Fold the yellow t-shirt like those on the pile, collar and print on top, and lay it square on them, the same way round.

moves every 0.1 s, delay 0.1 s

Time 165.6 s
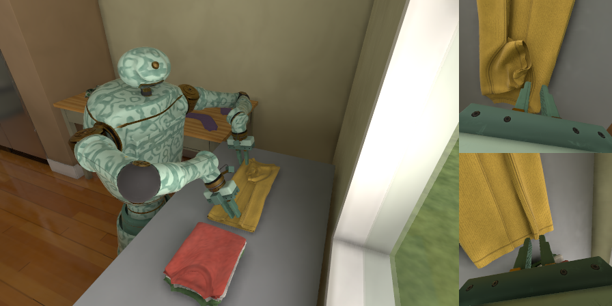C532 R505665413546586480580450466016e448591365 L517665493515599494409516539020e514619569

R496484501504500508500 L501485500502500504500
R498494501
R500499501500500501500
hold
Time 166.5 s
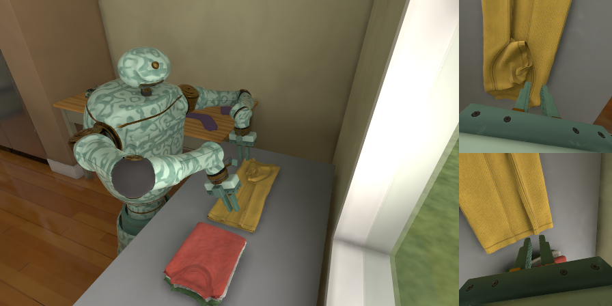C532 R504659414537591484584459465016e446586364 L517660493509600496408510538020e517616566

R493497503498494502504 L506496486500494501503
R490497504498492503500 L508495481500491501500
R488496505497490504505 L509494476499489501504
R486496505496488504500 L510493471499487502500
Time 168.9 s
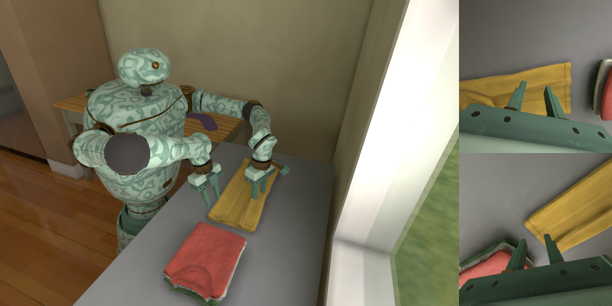C532 R485657422521597492567492574034e444573368 L526656426500600500433500426036e523605498

R500505502498485504500 L493507473500485500500
R501507501498487503500 L491510476499487500500
R502509501499489503500 L490513479499488500500
R502509501499491502500 L491513483499490500500
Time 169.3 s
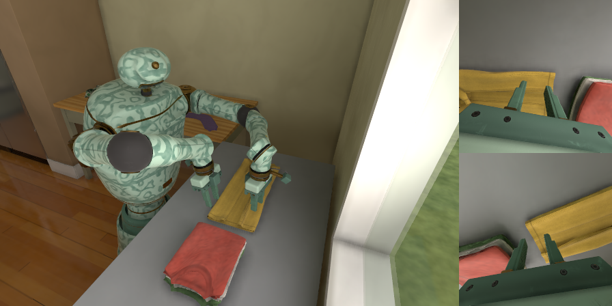C532 R485660423518598492548498588034e446574369 L523660414499600500451500413036e516606485

R502508501499493502500 L493511486500493499500
R501506501500495501500 L495507491500496499500
R500503501500497500500 L496504495499497500500
L498501498
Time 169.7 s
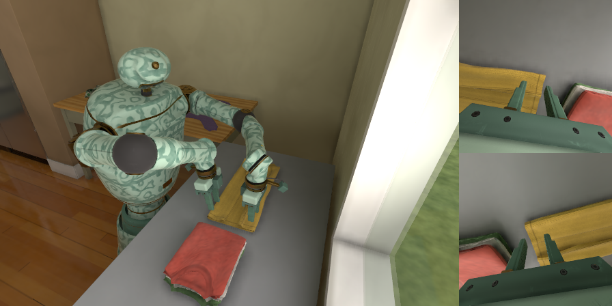C532 R486663423516599494540500592034e447575370 L520664409500600501460500408036e513608481

hold
R500499500500500500500
hold
hold
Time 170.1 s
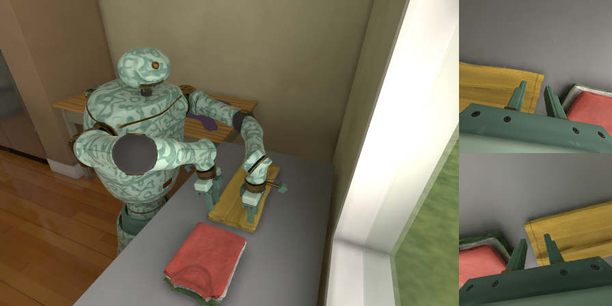C532 R486663423516598493539500592034e447575370 L520664409500600500461500408036e513608481

R499502501 L500502501
R499504501 L500505501
R500508501 L500508501
R501510501 L500510502
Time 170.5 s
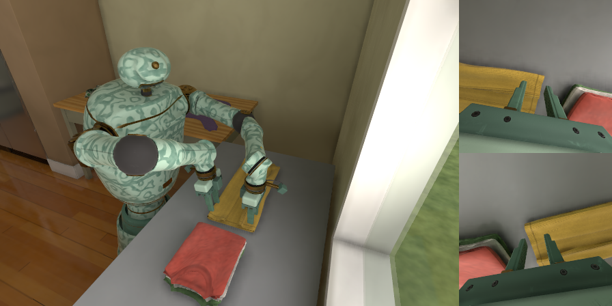C532 R486665423516598493539500592034e448576370 L520666409500600500461500408036e513609481

R500512501 L500512502
R499512501 L500513502
R500512501 L500513503
R500512501 L500512503
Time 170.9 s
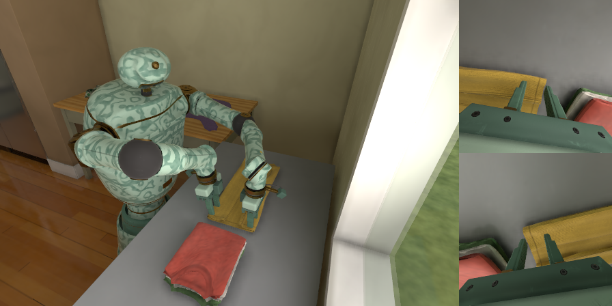C532 R486669423516598493539500592034e450579370 L520671409500600500461500408036e513611482

R500512502 L500512502
R500511501 L500512502
R500509501 L500510502
R500506500 L499506501
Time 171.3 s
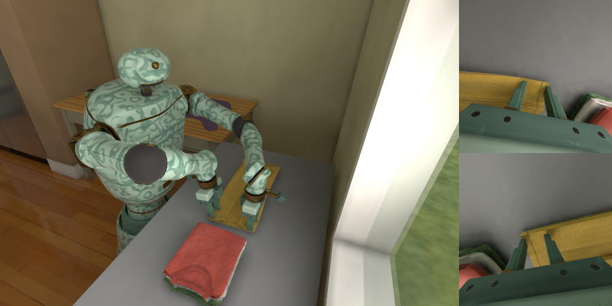C532 R487675424516598493539500592034e452583371 L520677410500600500461500408036e513615482

L499503501
hold
hold
R500501500500500500490 L500503501501500500490
R500501500500500500490
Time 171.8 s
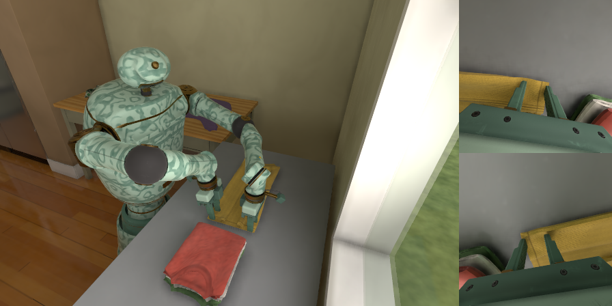C532 R487675424516598493539500592034e452583371 L520677410500600499461499408036e513615483

R500502500500500500490
hold
hold
R500501500500500500490
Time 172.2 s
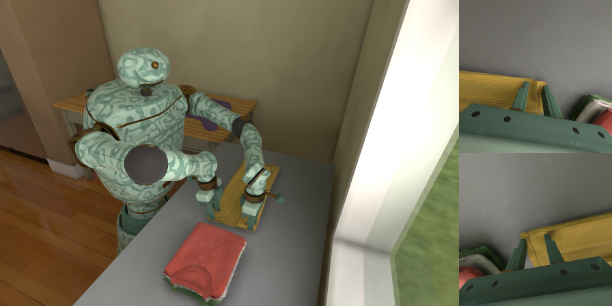C532 R487675424516598493539500592025e452583371 L520677411500600500461500408026e513615482

hold
R499502500500500500504
R499502500500500501492 L500503501500500500490
R499501500500500501490 L500503501500500500490
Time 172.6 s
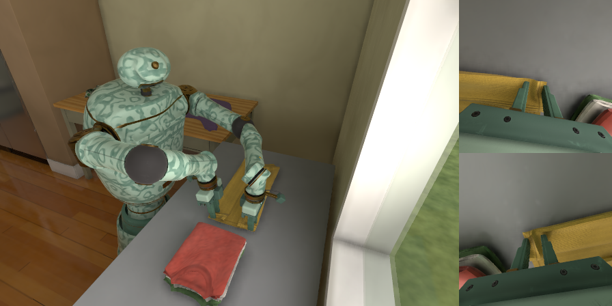C532 R487675424517598493539500592021e452583371 L520677411500600500461500408025e513615482

hold
hold
R500502500500500500492 L500503500501500500491
R500502500500500500492 L500503500501500500491
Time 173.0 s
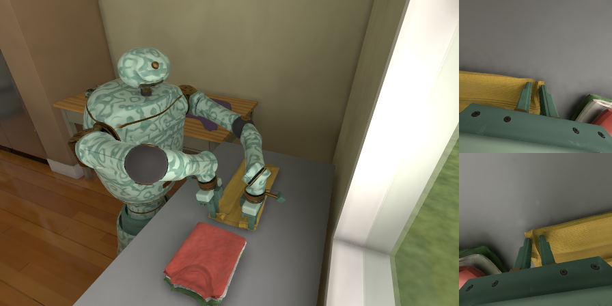C532 R487675424516598493539500592014e452583371 L520677411500600500461500408007e513615482

R500501500500500500495 L500503501500500500495
L500503501
hold
hold
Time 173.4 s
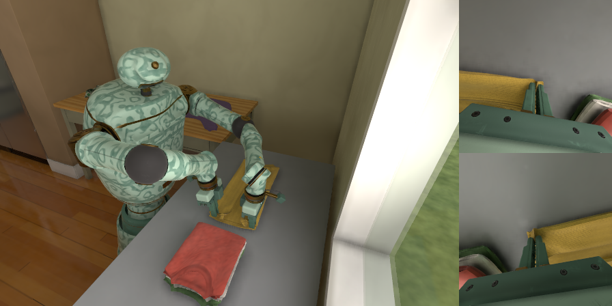C532 R487675424516598493539500592004e452583371 L520677411499600500461499408004e513615483

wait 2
R499499500 L500501500
R499497500 L500498500
R500492500 L501493499
R500487500 L501487499
R500483499 L501483499
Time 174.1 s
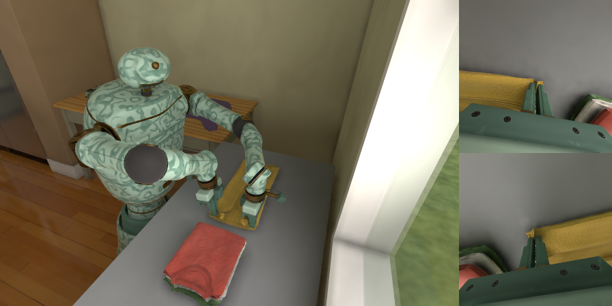C532 R487673424516598493539500592003e451581371 L521675410499600500461500408004e513614482

R499482499 L501481498
R500482499 L501482498
R499483499 L501482498
R499483499 L502482498
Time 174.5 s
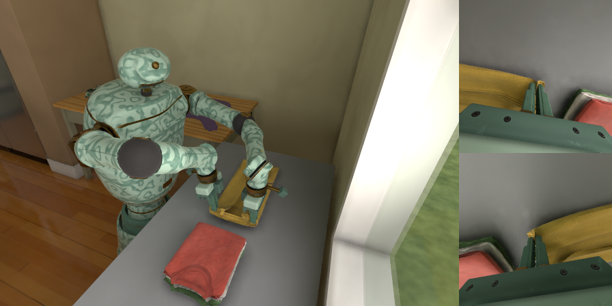C532 R487666423516598493539500592003e448576370 L521668409500600500461500408004e514609482

R499483499 L501482497
R499482498 L501482497
R499482497 L501483497
R499483498 L501483497
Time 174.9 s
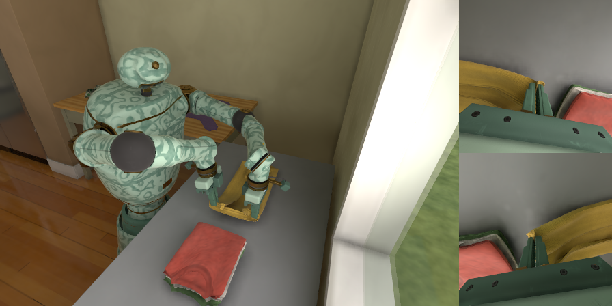C532 R486658422516598493539500592003e445572369 L522660408499600500461500408004e513605480

R499485498 L500485497
R499488499 L500488498500500499500
R499492499 L500492499
hold
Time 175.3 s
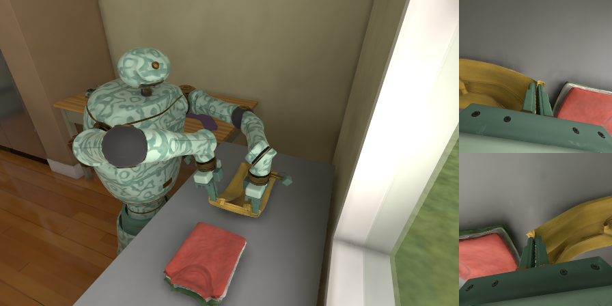C532 R486653421516598493539500592003e443569369 L522655407500600500461500408004e512602479

L500498500
L500499500
hold
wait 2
B501493500
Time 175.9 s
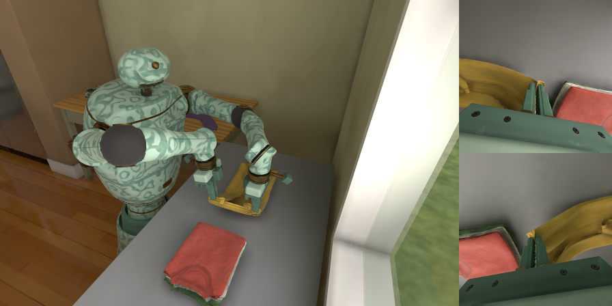C532 R486652421516598493539500592003e443569369 L522654407500600500461500408004e512602479

B502482500
B503468501
B504456501
B505447501
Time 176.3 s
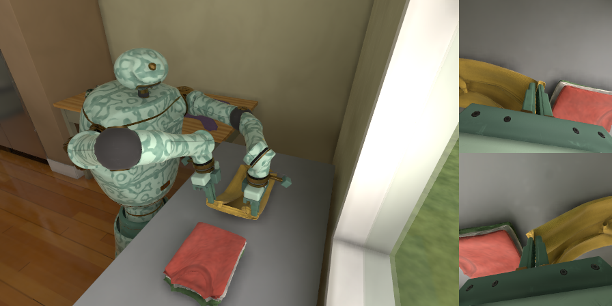C532 R483652413516598493539500592003e439569358 L519654399500600500461500408004e508602468

B505441500
B505438501
B506438501
B506442501
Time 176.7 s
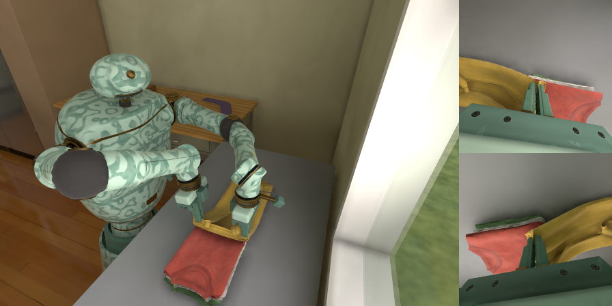C532 R473652390516598493539500592003e429569335 L509654376500600500461500408004e498602445

B505448500
B504458500
B503470500
B501483500
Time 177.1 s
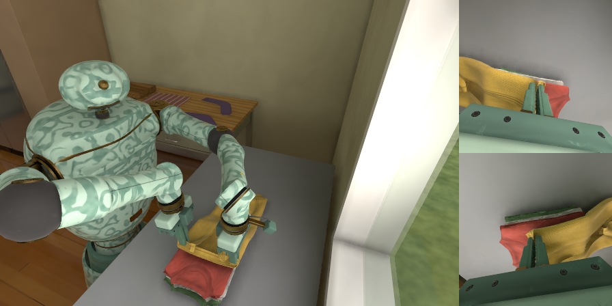C532 R466653371516598493539500592003e422569318 L501654357500600500461500408004e491602428

hold
hold
hold
hold
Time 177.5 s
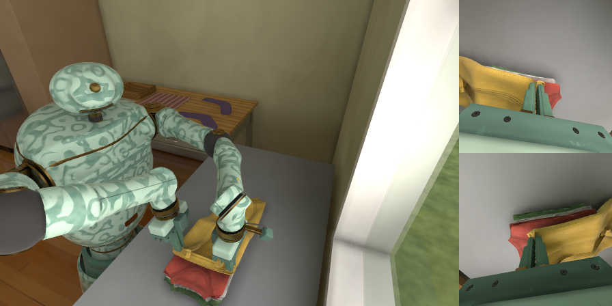C532 R465652369516598493539500592003e422569316 L501654355500600500461500408004e490602427

hold
hold
R499499501
hold
hold
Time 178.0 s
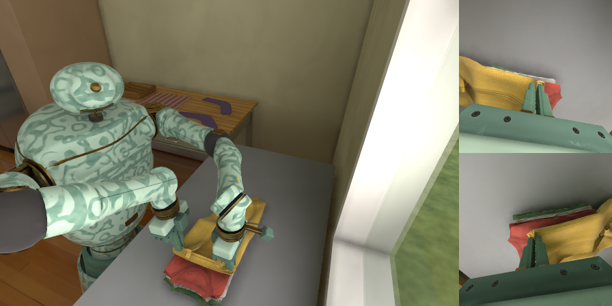C532 R465652369516598493539500592003e422569317 L501654355500600500461500408004e490602427

R499501499 L499500500
R499502499 L498502499
R498504497 L497504497
R497506496 L496506496
R497507496 L496507496
